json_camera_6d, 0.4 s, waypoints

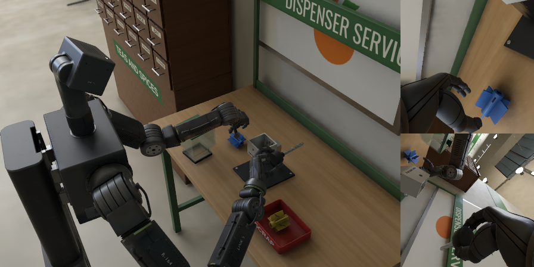R 226 76 1319, 84 -38 39, -52 -77 36, 33, tips 13 16 104, 20 61 105, 5 62 105, -9 36 47, -18 35 43. L 149 -21 1768, -21 45 87, -82 40 -40, 49, tips 13 -9 104, 20 -70 105, 5 -70 105, -8 -34 55, -18 -33 49. Base. Camera 1945, -7 -78 -62
{"right": {"position": [0.226, 0.076, 1.319], "rotation": [-0.160, 0.508, 0.846, -0.523, -0.771, 0.364], "gripper": 0.033, "thumb": [0.013, 0.016, 0.104], "index": [0.020, 0.061, 0.105], "middle": [0.005, 0.062, 0.105], "ring": [-0.009, 0.036, 0.047], "little": [-0.018, 0.035, 0.043]}, "left": {"position": [0.149, -0.021, 1.768], "rotation": [0.532, 0.797, -0.285, -0.821, 0.404, -0.404], "gripper": 0.049, "thumb": [0.013, -0.009, 0.104], "index": [0.020, -0.070, 0.105], "middle": [0.005, -0.070, 0.105], "ring": [-0.008, -0.034, 0.055], "little": [-0.018, -0.033, 0.049]}, "base": [0.000, 0.000, 0.000]}

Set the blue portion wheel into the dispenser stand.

{"right": {"position": [0.226, 0.076, 1.319], "rotation": [-0.160, 0.508, 0.846, -0.523, -0.771, 0.364], "gripper": 0.019, "thumb": [0.015, 0.046, 0.094], "index": [0.018, 0.045, 0.101], "middle": [0.005, 0.046, 0.099], "ring": [-0.009, 0.035, 0.047], "little": [-0.018, 0.035, 0.042]}, "left": {"position": [0.152, 0.012, 1.793], "rotation": [0.522, 0.802, -0.291, -0.826, 0.392, -0.404], "gripper": 0.033, "thumb": [0.013, -0.017, 0.104], "index": [0.020, -0.060, 0.105], "middle": [0.005, -0.061, 0.105], "ring": [-0.008, -0.034, 0.056], "little": [-0.018, -0.033, 0.049]}, "base": [0.000, 0.000, 0.001]}
